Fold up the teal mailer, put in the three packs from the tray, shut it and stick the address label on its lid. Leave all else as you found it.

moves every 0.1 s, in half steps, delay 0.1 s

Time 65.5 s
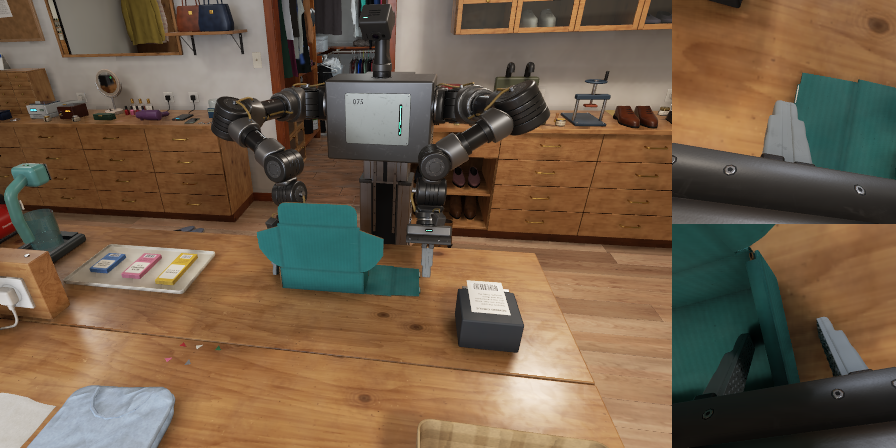C528 R461658481495591460402503518063e421566542 L550652466491586450402500517000e605555496

hold
L500520496500494492500
L502536496498490486500e452532491
L498538498498492488500e462540491
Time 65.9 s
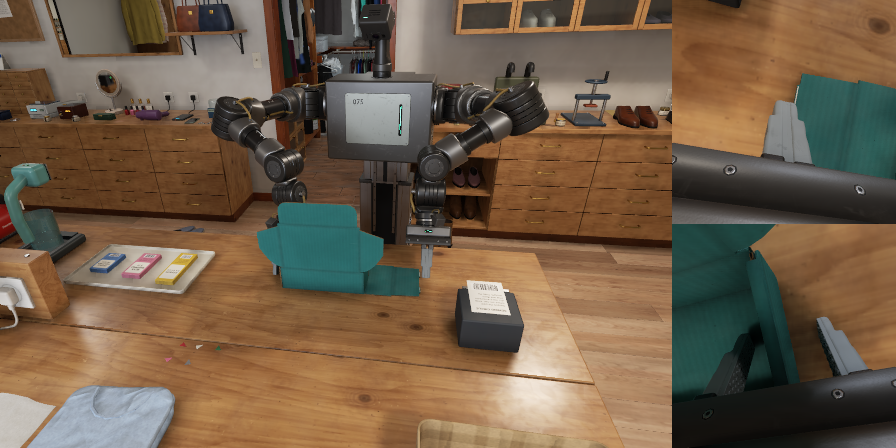C528 R461658481495591460402503518063e421566542 L551654466495586450401503515000e600558495

L496526498e486528496
L488512498e486514498
L480506500e476510498
L476504500502500500500
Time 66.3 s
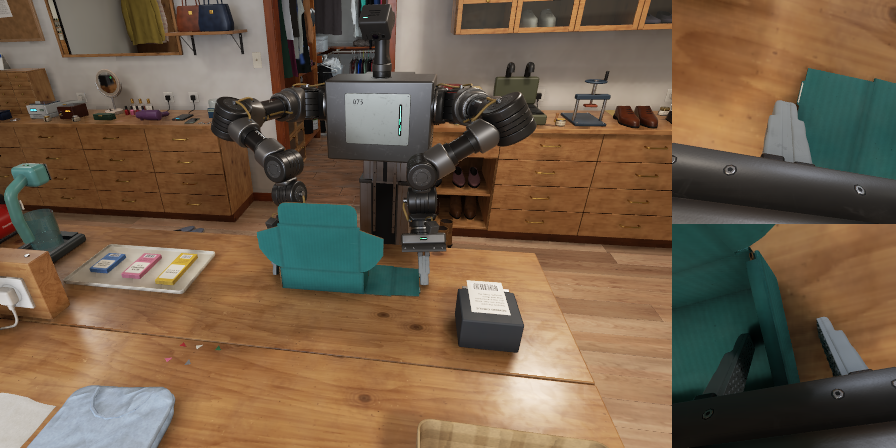C528 R461658481495591460402503518063e421566542 L550658467500586449401507512000e597561495

L480500500
L482494500
R498528502 L480486498
L478476500
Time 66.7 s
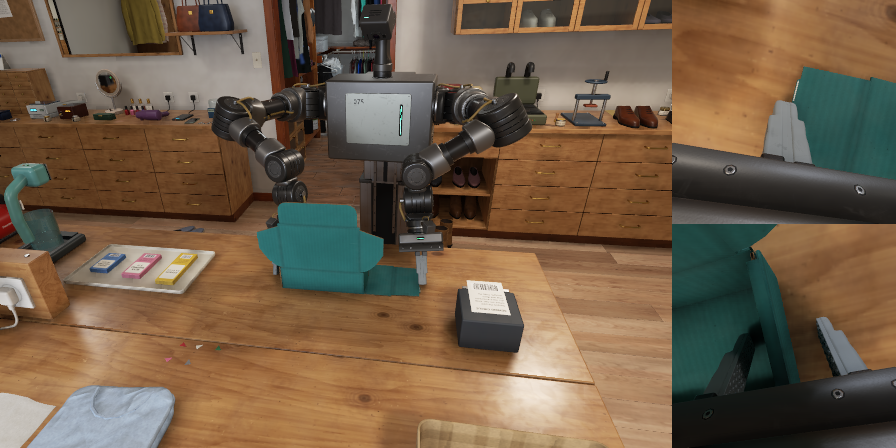C528 R461658481495592460402502518063e421566542 L549657467501586449401508512000e595560495

L476468500
L472464502
L476468500
L500492496502506510500
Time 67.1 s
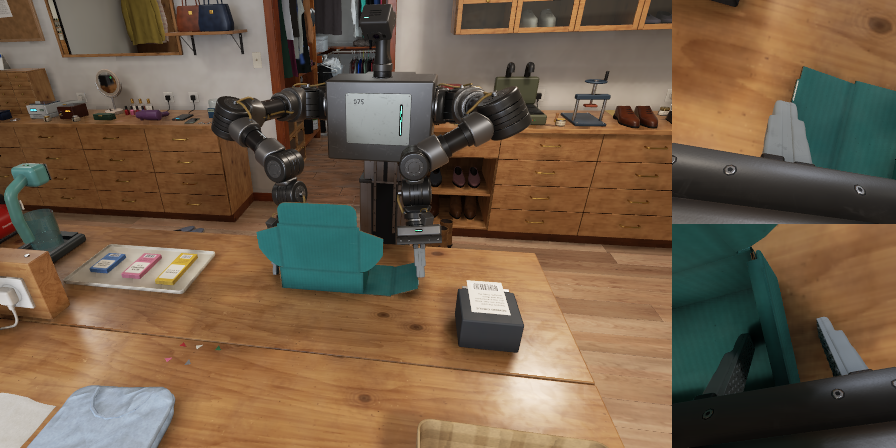C528 R461658481495591460402503518063e421566542 L546651467501586449401508512000e594556495

R500528500 L528522490504510516500
L532548491504508514500
L516554494
L492540498
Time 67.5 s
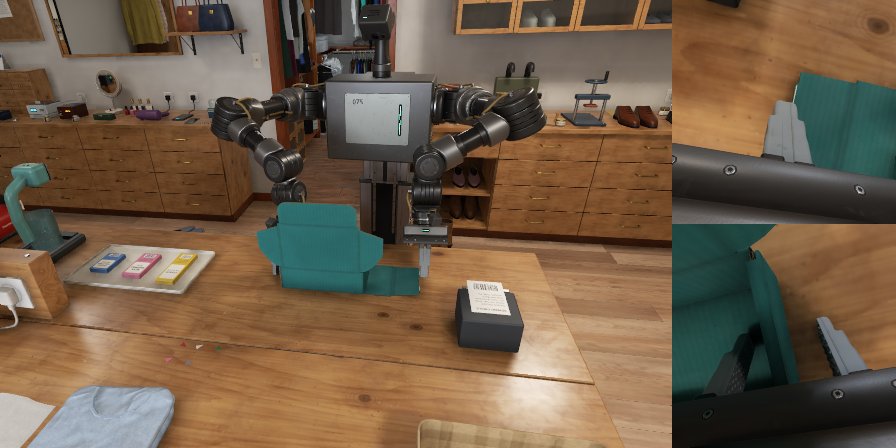C528 R461658481495592460402503518063e421566542 L550655466492587451401500517000e606562495

L478514500
L478494500500502504500
L484484498502504508500
L476470498502508516500e530478507
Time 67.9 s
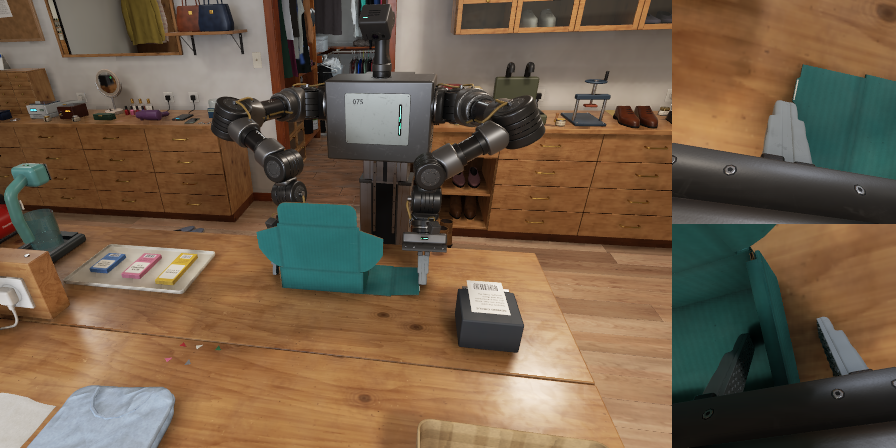C528 R461658481495592460402503518063e421566542 L548657467491586451401499517000e606562495

L466462499504512520500e540478509
L456462501504514522500
R500528500 L446468503504514524500
L438482503504512520500
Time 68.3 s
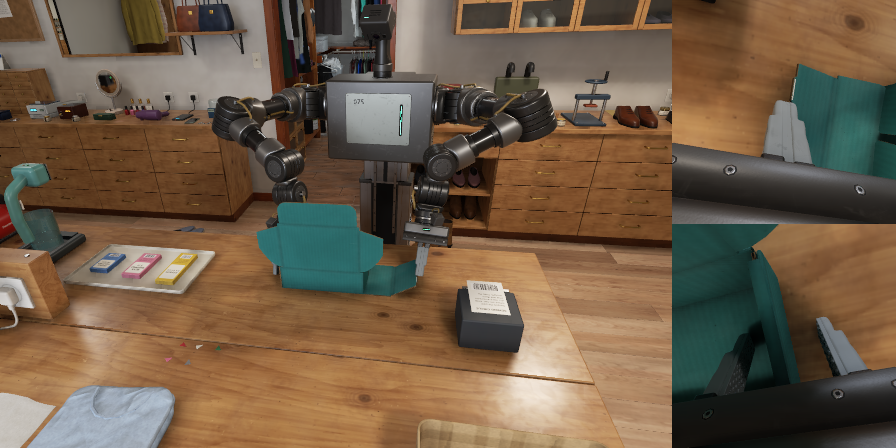C528 R461658481495591460402502518063e421566542 L544649467478585453404488523000e614559497

R498528502 L436498505506510516500
L446510501504508510500
R498528500 L468512499
L488528500500500502500
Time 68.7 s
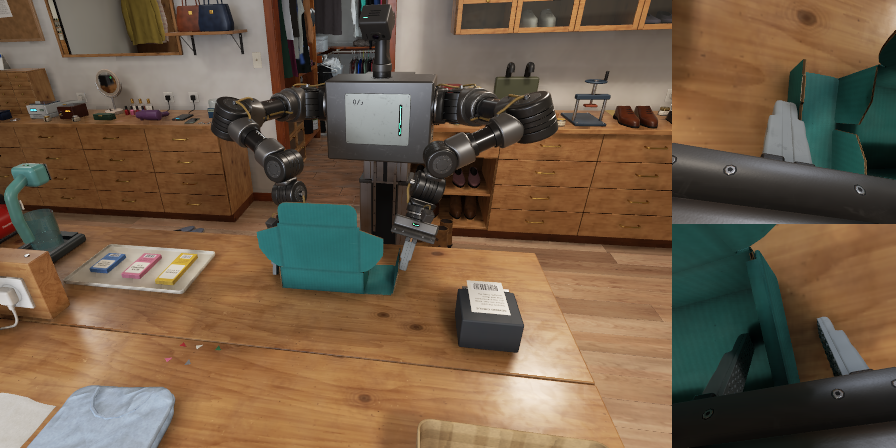C528 R461658482496592460402503518064e421566542 L534648469467584456407478529000e612561496

L498540498
L494520496
L486486496
L476464500500500498500
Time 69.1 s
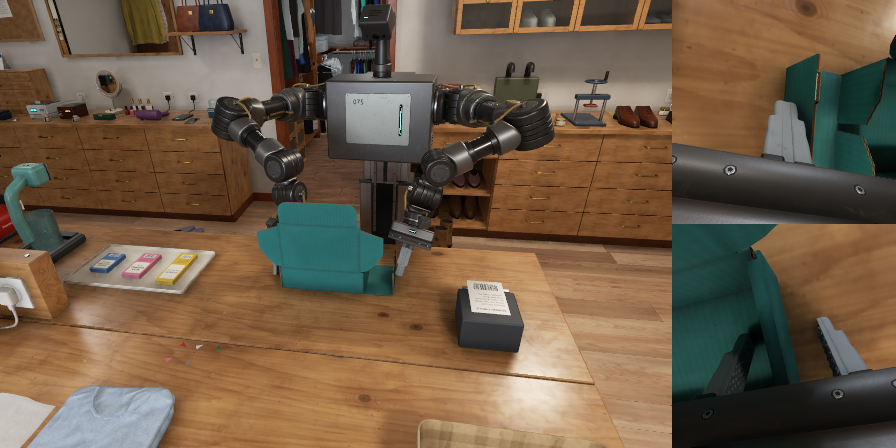C528 R461658481496592460402503518063e421566542 L533651469467584456407478528000e611563495

L470462499500498496500e462460499
L462466501500498496500e450460499
L458470501500498496512
L458476501500498496500
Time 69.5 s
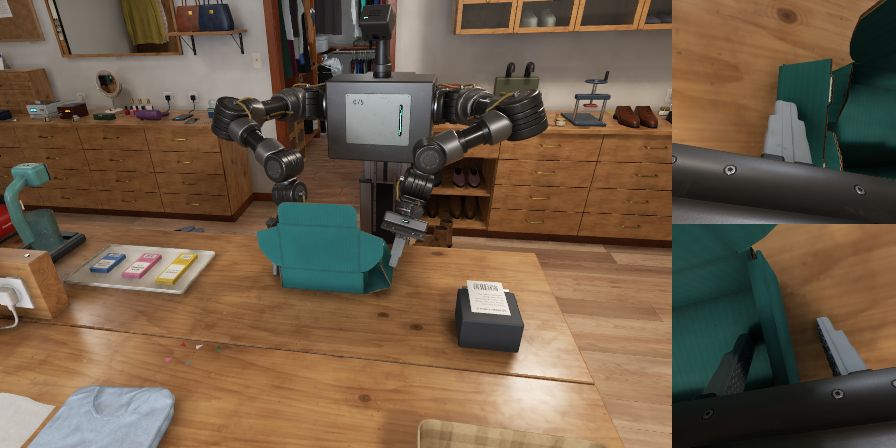C528 R461658481496592460402503518063e421566542 L527644470469584456406480528000e602556495

L462484499500498496524
L464492499
L464500501500498498513
L464506499
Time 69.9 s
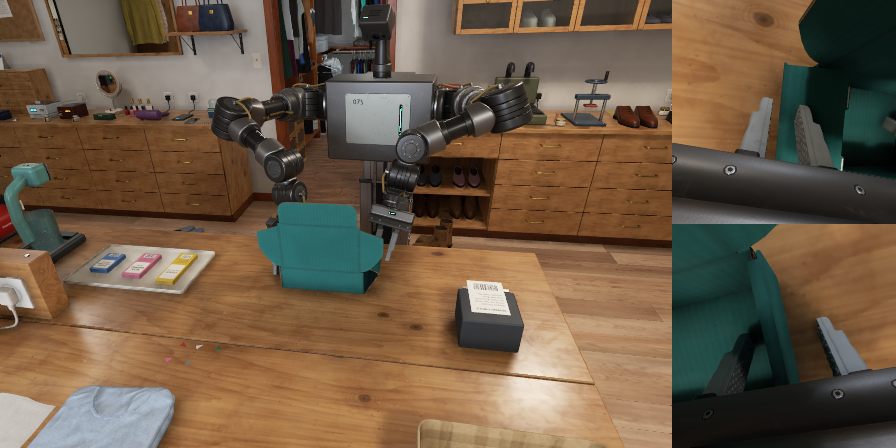C528 R461658481496592460402503518063e421566542 L520640471471584455405482527030e593554496

L468512499
L482512498
hold
hold
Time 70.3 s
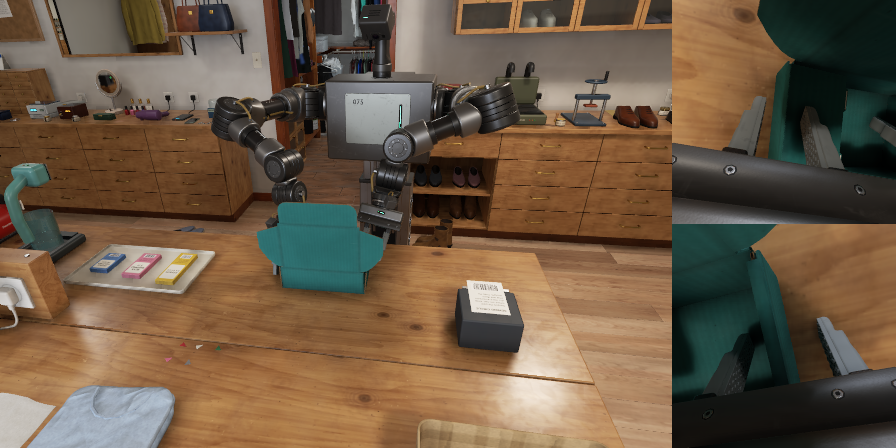C528 R461658481496592460402503518063e421566542 L514640472471584454405482526036e589555496

hold
L488514494498496492506
L476522492496492486500
L472532486492490482500
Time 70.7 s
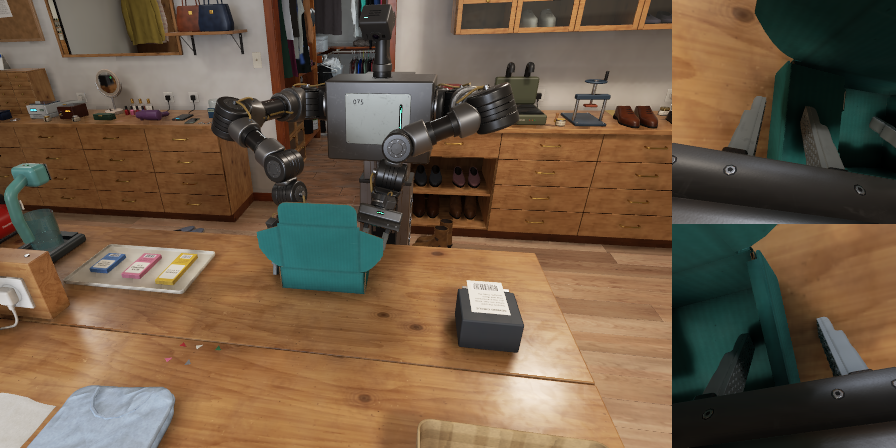C528 R461658481495591460402503518063e421566542 L513641472474584453404484525042e583555496

L476540480488488480486
L486544476488488482500
L494544476492490486478
L500538478496494492500
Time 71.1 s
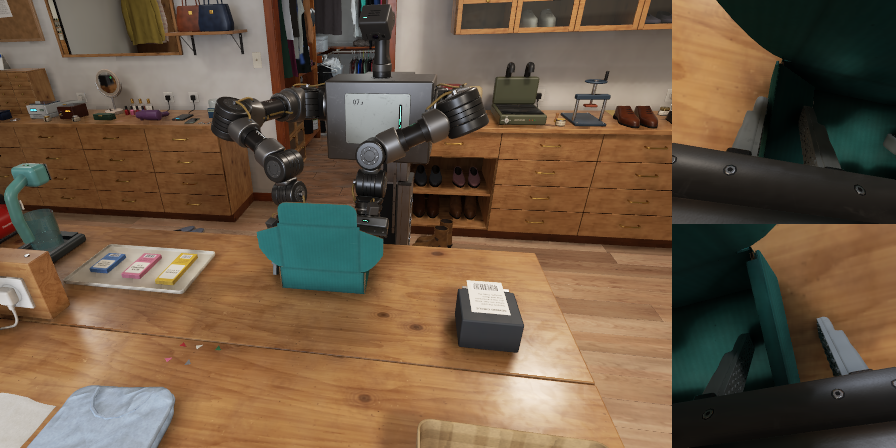C528 R461658481496591460402503518063e421566542 L510648469488583446402498518024e568559499

L500536482500498498494
R498528500 L502532484
L504528486500500500491
hold
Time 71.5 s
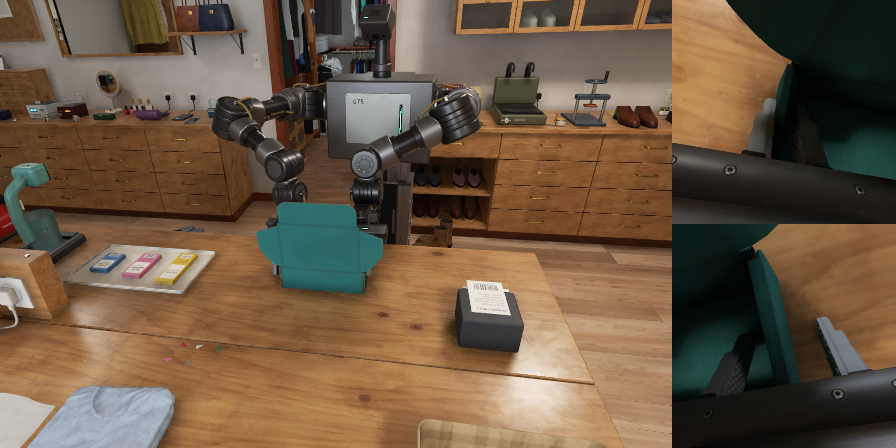C528 R461658482495591460402503518064e421566542 L511651467491583445401500516015e568561499

R500528500 L502516490
hold
L500514492
L500518488502498500497
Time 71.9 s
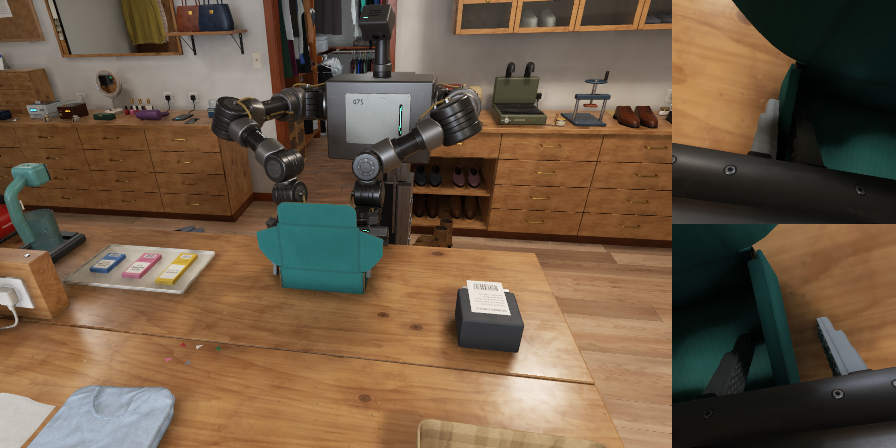C528 R461658482495591460402503518063e421566542 L511652467490582444401500517011e568562498

R498528500 L498524486
L498530486
L498534490498500498500
L498536492
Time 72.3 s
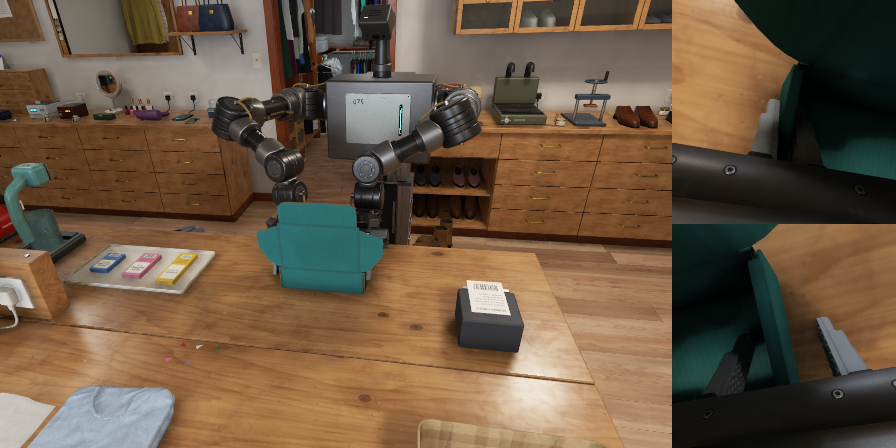C528 R461658482495591460402503518063e421566542 L511654466491583444401500516011e568564498

L498542492498502500500e492522500
L498544492496502500500e490520502
L498542490e492526500
L498540490492502500500e492528500
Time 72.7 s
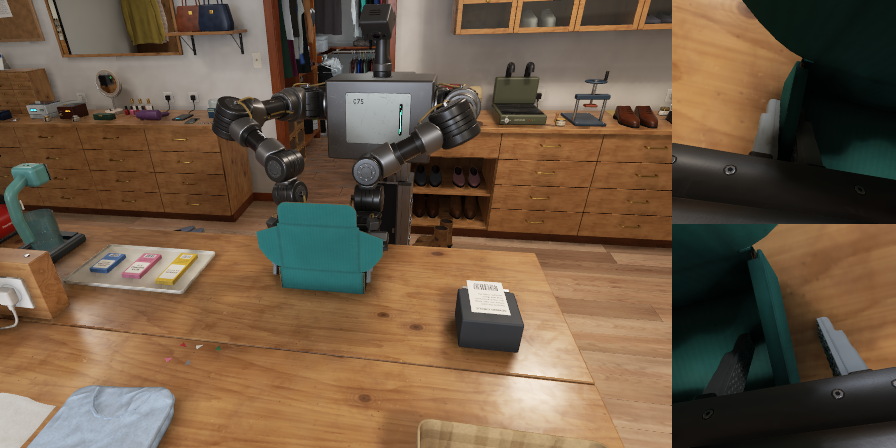C528 R461658482495591459402503518063e421566542 L511655467491583446401500516010e567564499

Le492528500
hold
hold
hold
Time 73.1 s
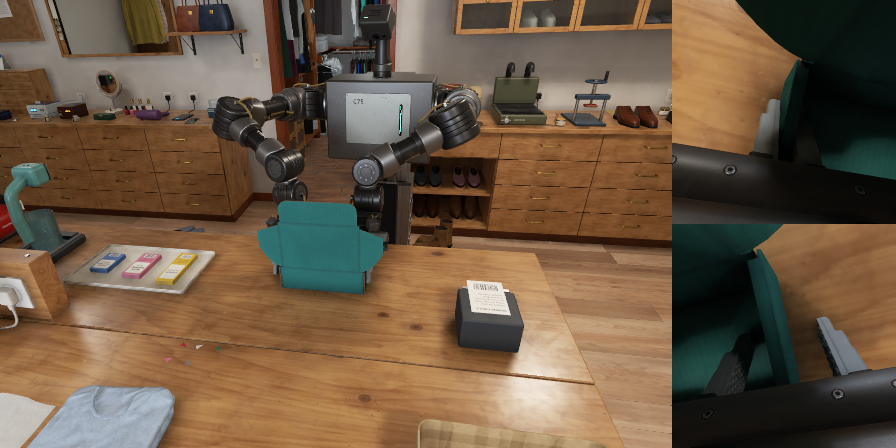C528 R461658482495591459402503518063e421566542 L511656467492584447401500516010e568564498

L498536488488502502522
hold
hold
hold
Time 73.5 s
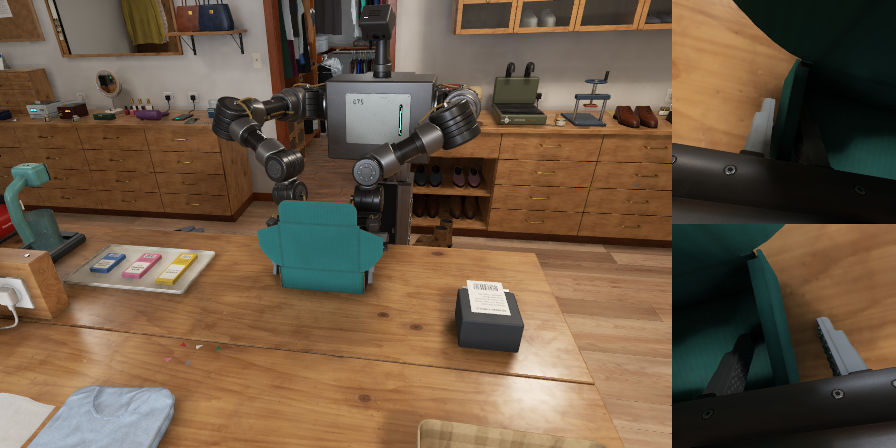C528 R461658482495591459402503518063e421566542 L511656467491585448401500516032e568564498

hold
hold
R498520500
R498484498504498506500
R498438498502498506500 L500530488
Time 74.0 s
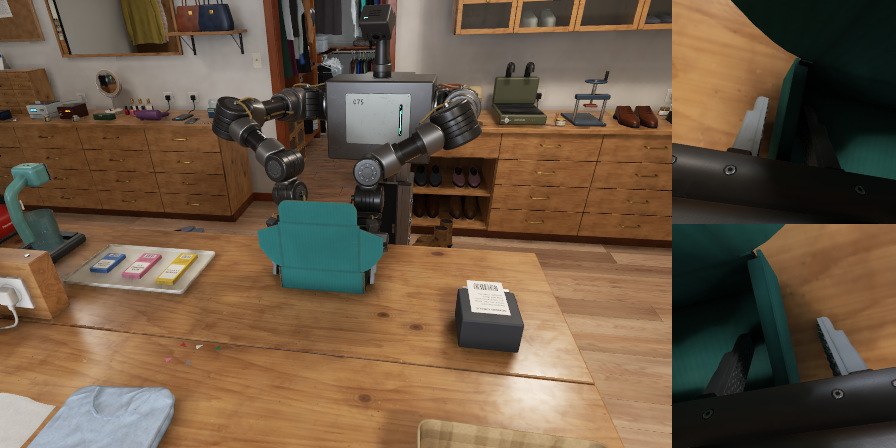C528 R461658482495591460402502518064e421565542 L511656467491585448401499517032e568564498

R500396498498498504500 L502508490486500500500
R494390504498500502510 L502484494488500500500
R460422515498500502500e465440535 L502462498490500500500
R424454525e439464551 L502440504496500500500
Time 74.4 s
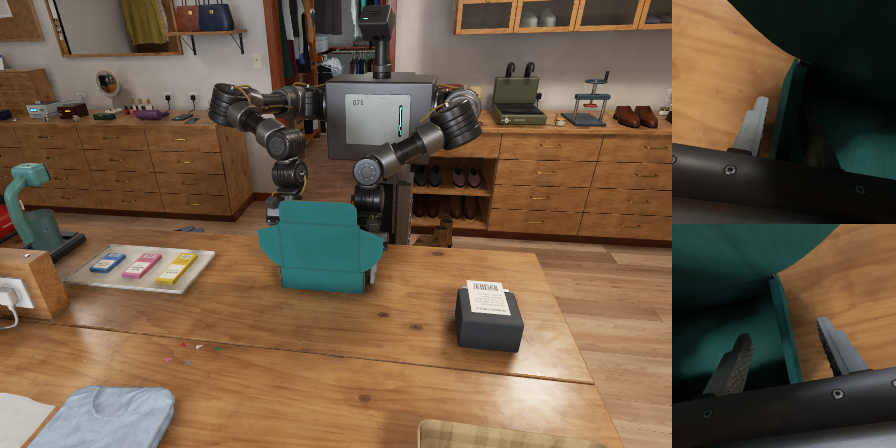C528 R460639482493591459402500517064e418552546 L511654467491585447401500517032e569562498

R401476530e425484561 L504418518500500500500
R398484526e429494561 L504408528502502500512
R396492520502500500500 L508416524498514502500
R398496512504500500500 L514434514496528506500
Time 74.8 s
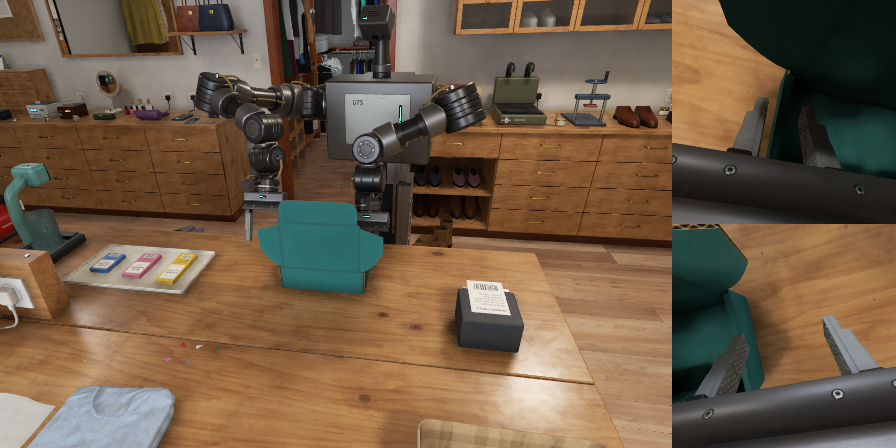C528 R440634488493591458402500517074e404549559 L512638471490585448402500519043e573549500

R396502506506500498500 L518442508496536508500
R398504500506500498500 L516446508496538508500e584464499
R394506500506500500500 L512444510494538508500
R392506502504500500500 L512444512494538506500
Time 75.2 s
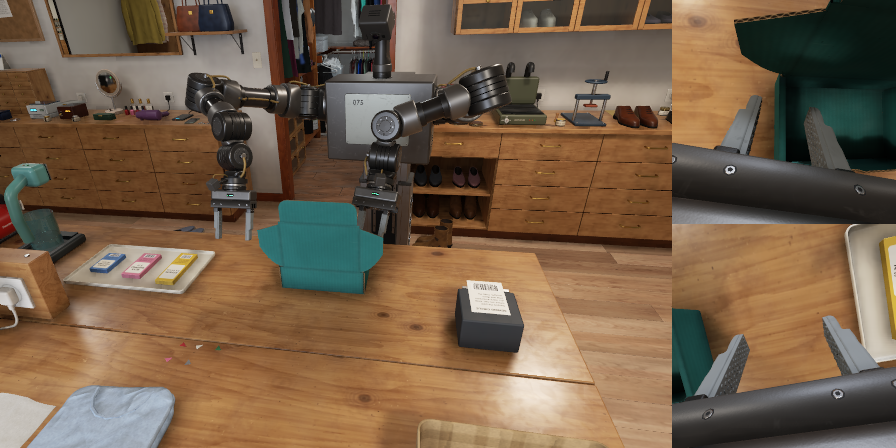C528 R420634489494592462401500517074e395552568 L515626473473582449409496542044e590541499

R390508502504500500500e477506530 L510448510494538508500
R388510502504502500500 L510456506494538508500
R394514500504502500500 L508466500496538508500
R406520500 L506470496496538506500
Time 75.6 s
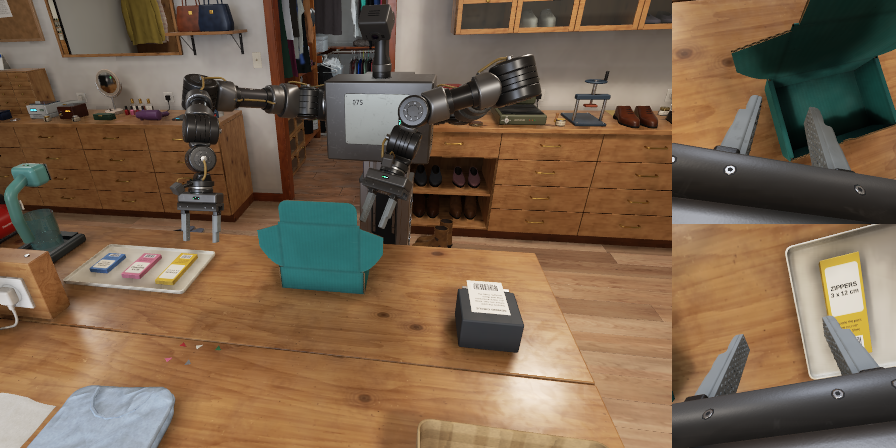C528 R397635490494593465402500517074e391554573 L517616475456578455424495565044e607540500

R422524501502500500500 L502474492498538506500
R440522501 L500478490498538504500
R466514501 L502482484498540504500
L502484480498540504500
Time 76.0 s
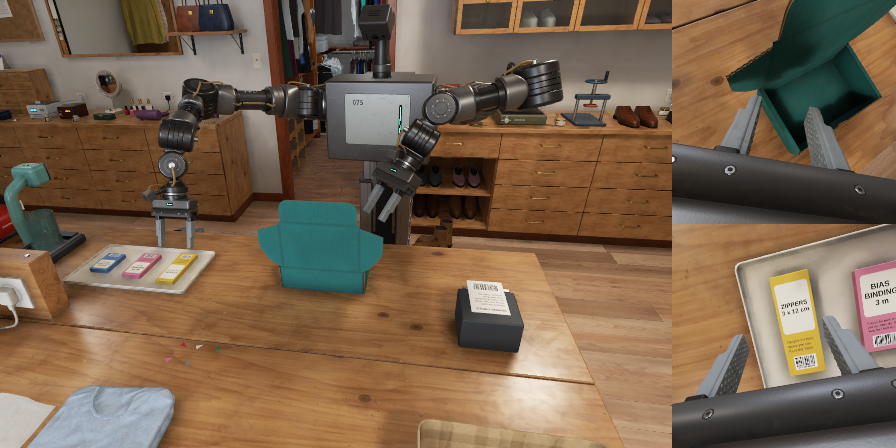C528 R383639490495594466402501517074e391557573 L517611473445576466441494581044e616543501

L500488474498538504500
L498492472498538504500
L497496470498538504500
L495498470498540504500
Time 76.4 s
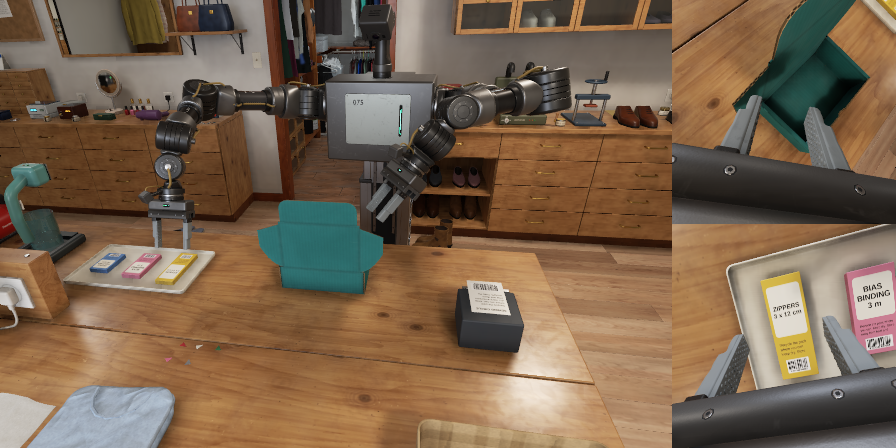C528 R382640490494594466402500517074e391557573 L517608468434574483468494595044e621548501

L495500470498540504500e480502494
L496500472496538504500e470502491
R500500500 L498498472496538504500e464500491
L498500474498538502500e456504489
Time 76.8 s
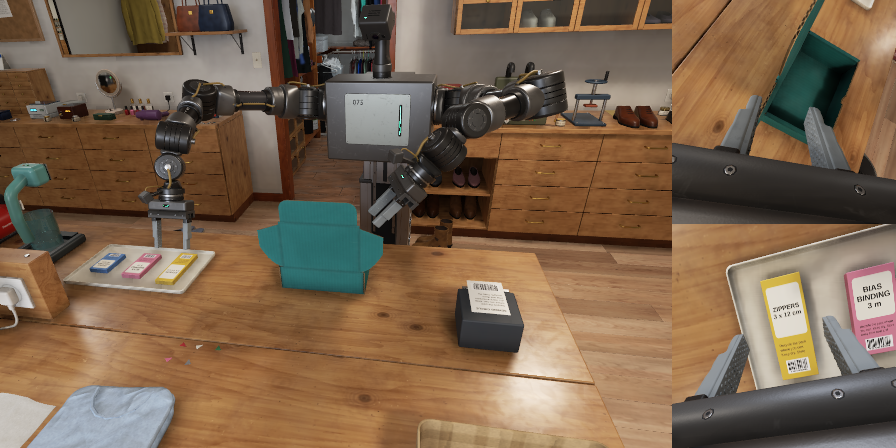C528 R382640490494594466402500518074e391557573 L516608462430572501496495600044e615548499

L498498478498532502500e458500491
L498500484498522502500
L500500492498512502500
hold
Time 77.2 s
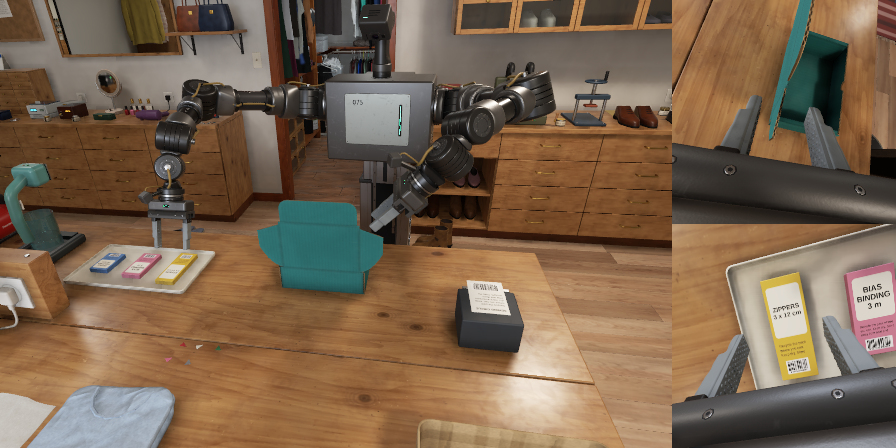C528 R382640490494594466402500518074e391557573 L516608458431571513515496599044e609548498

hold
hold
hold
hold
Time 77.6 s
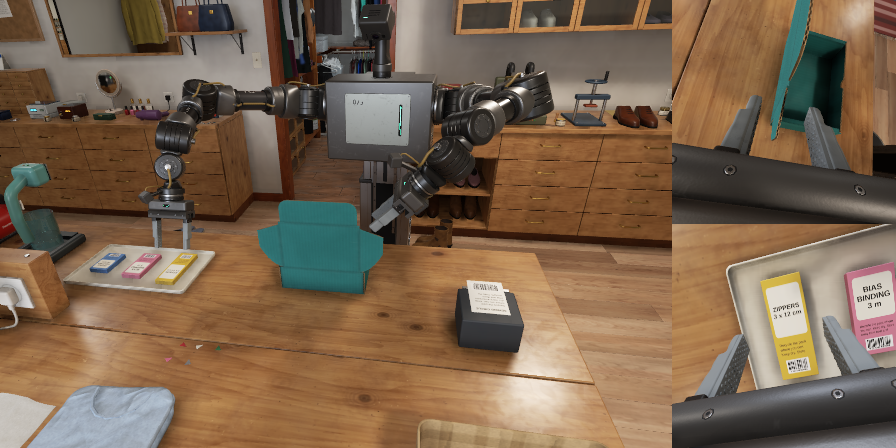C528 R382640490494594466402500518074e391557573 L516608457431571514517497599044e608548498

hold
R502498504 L500498502
R502496506 L502498504
R502496504
hold
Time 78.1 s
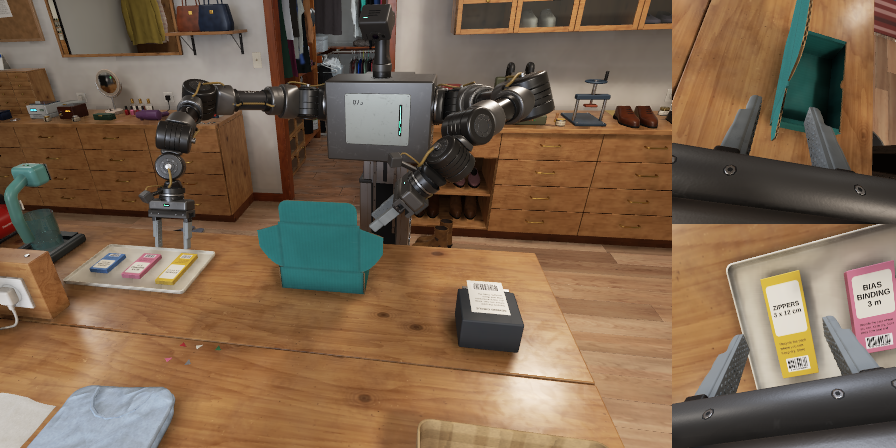C528 R382639491494594466402500518074e390557574 L516607458431571514517497599044e609548498

hold
hold
R498526502500500500497
R496554502
R494570502502500500497
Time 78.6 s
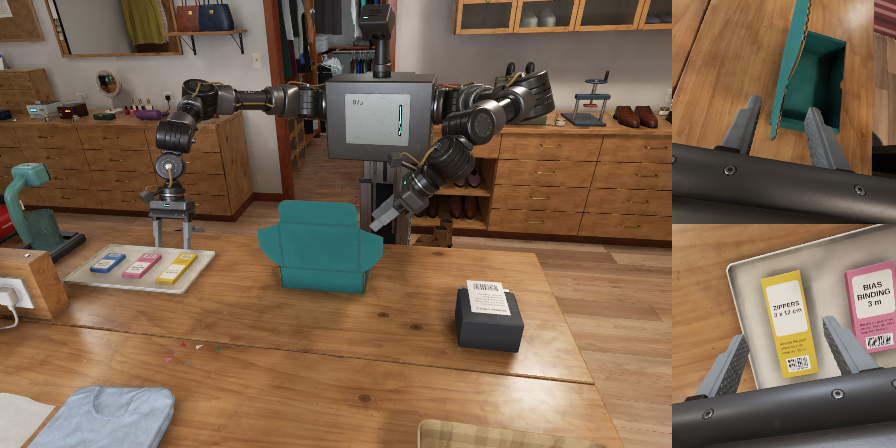C528 R382642491494594466402500518071e390560573 L516607458431571514517497599044e609548498

R496566500
R500556500500500500497
R502542502
R502522502
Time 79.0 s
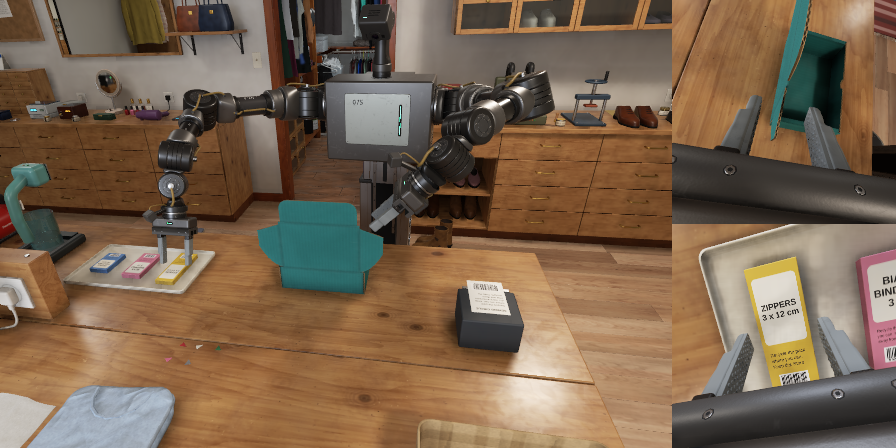C528 R381655491494594467402500518065e391566571 L516607458431571514517497599044e609548498

hold
hold
R500500500500500500497
hold
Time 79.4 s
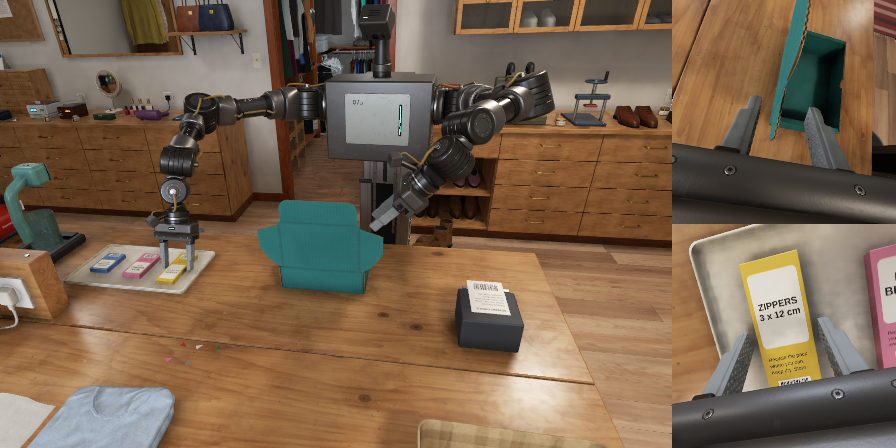C528 R381657491494594467402500518062e391567571 L516607458431571514517497599044e609548498

R500500500500500500497
hold
R500500502500500500497
hold
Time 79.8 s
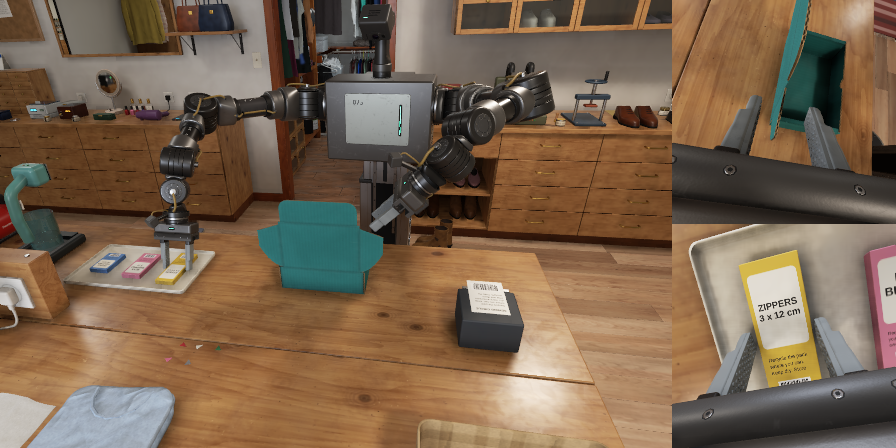C528 R381657491494594467402500518056e391567571 L516607458431571514517497599044e609548498

R500500500500500500497
hold
R500500500500500500497
hold
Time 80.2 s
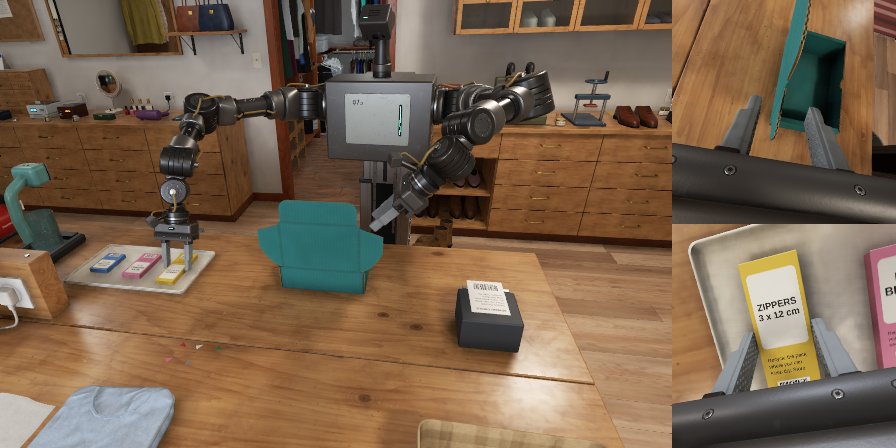C528 R381657491494594467402500518052e391567571 L516607458431571514517497599044e609548498

R500500500500500500497
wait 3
R500482500
R500460500
R500430500e498454512
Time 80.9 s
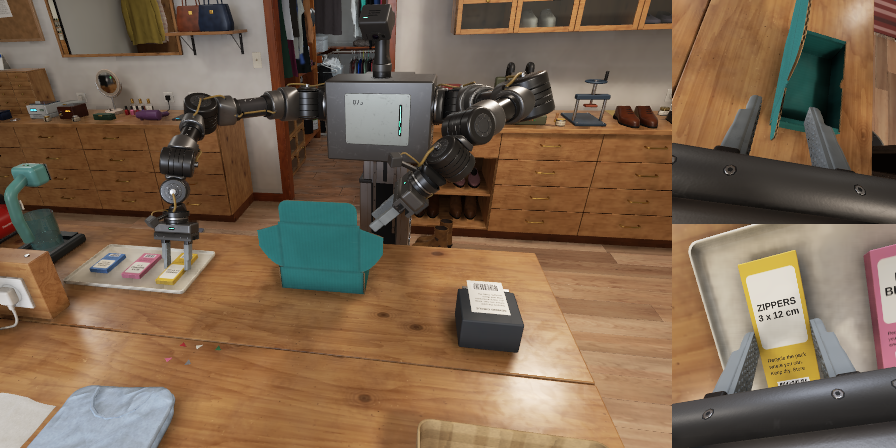C528 R381655491494594467402500518051e390565572 L516607458431571514517497599044e609548498

R502414502
R508424500500494500500
R516446500500486500500
R528466500500474500500
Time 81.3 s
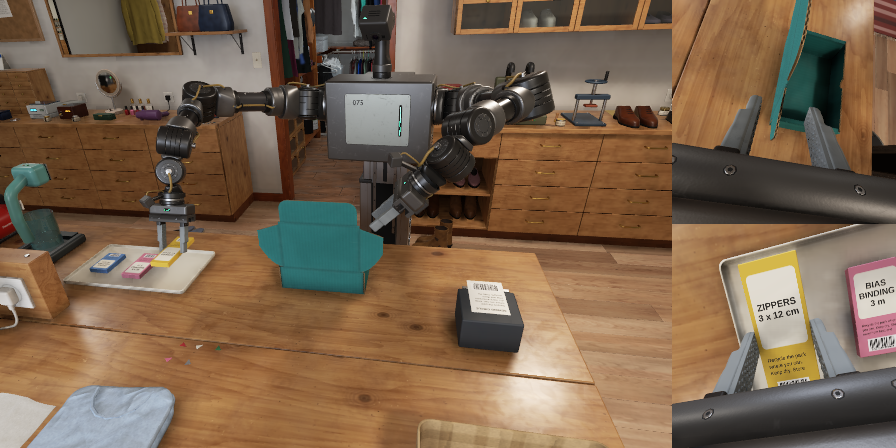C528 R382641491495594466401500516051e390558573 L516607458431571514517497599044e609548498

R538472499500464500500
R550478499500460500500
R560482499500458500500
R566490499500458500500
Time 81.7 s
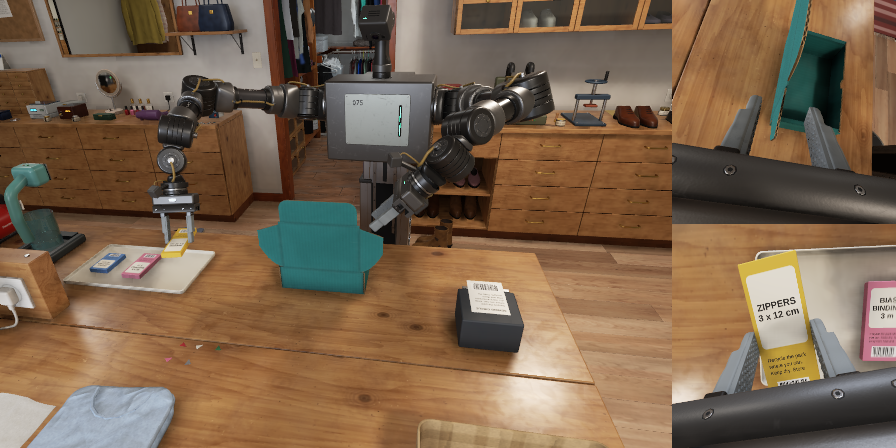C528 R390635491503594466400500491051e391553575 L516607458431571514517497599044e609548498

R566494499500460500500
R562498499500460500500
R556498501500460500500
R556498501500460500500
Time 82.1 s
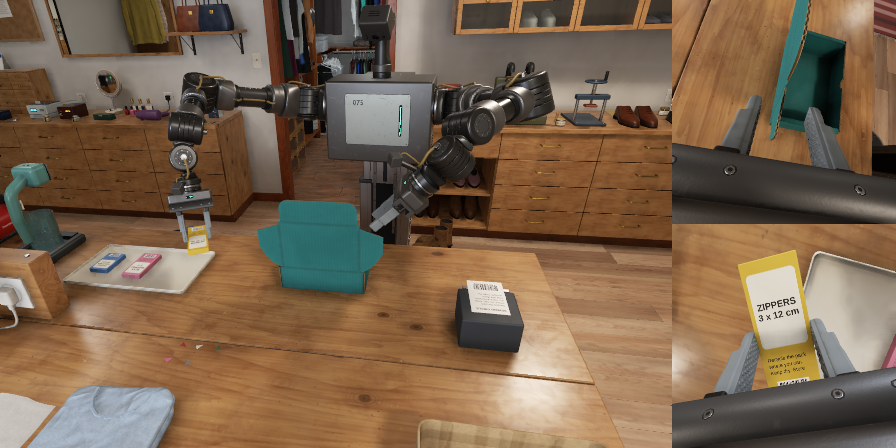C528 R403634490512594468407499463051e392552573 L516607458431571514517497599044e609548498

R556498501500460500500
R554498501500460498500e516488480
R554498501500460498500
R554498503500460500500
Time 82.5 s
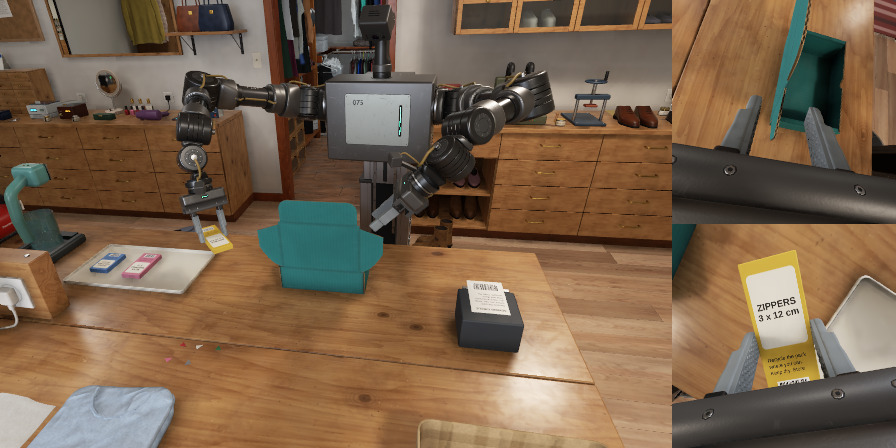C528 R414634491521594473422500438051e395549569 L516607458431571514517497599044e609548498

R554498503500460500500
R556498501500460500500
R558498501500460500500
R564498501500460500500
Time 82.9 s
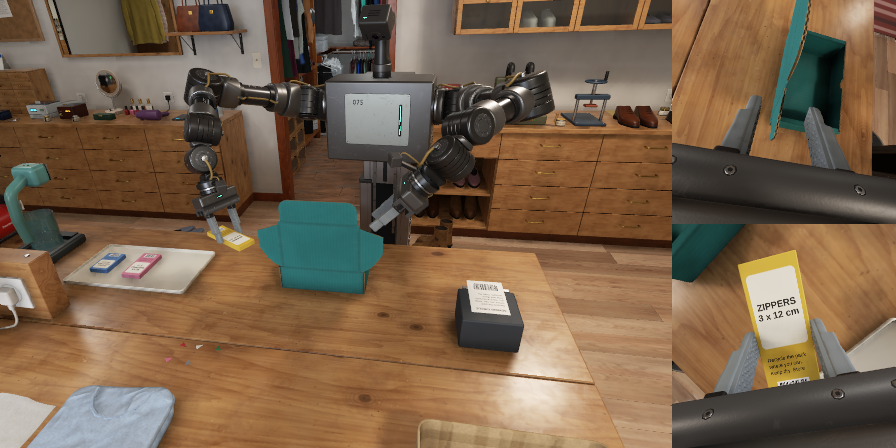C528 R426634491528594480442500419051e399548564 L516607458431571514517497599044e609548498

R570498501500458500500
R572500499500460500500
R574500497502460500500
R572500493502466500500
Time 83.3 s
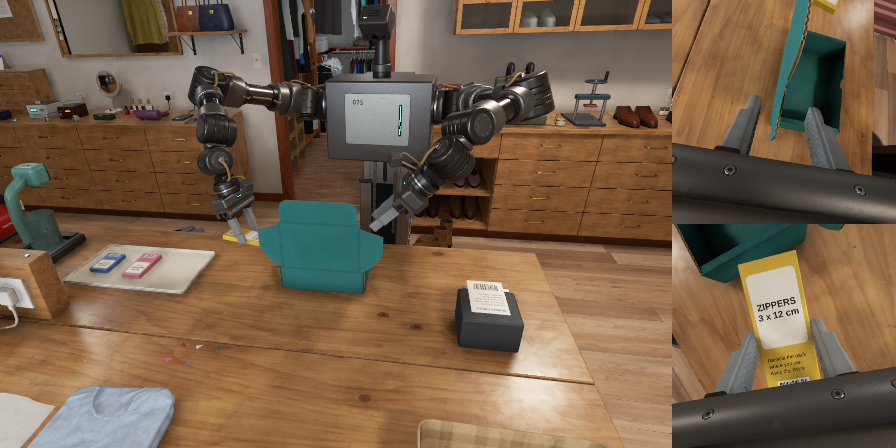C528 R440634491532594489468500405051e407546557 L516607458431571514517497599044e609548498

R570502491500474500500
R572504491500486498500
R576504489
R590504484
